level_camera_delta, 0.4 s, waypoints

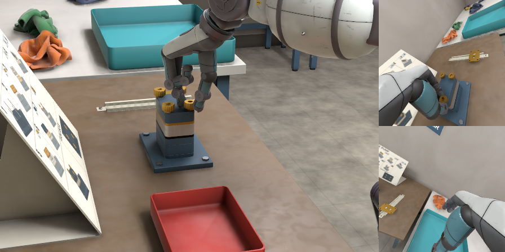R 57 140 1794, 0 100 0, -99 0 -13, 119, tips 21 -14 152, 30 130 154, 6 130 155. L 3 451 1153, 1 100 0, 84 -1 -54, 8, tips 21 -37 153, 24 -76 155, 9 -55 79. Camera 585, 0 40 92, 100 -1 0

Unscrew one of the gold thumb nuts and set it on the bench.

R500500500500500500500 L500499500500474502501t500501500i500499500m500501501
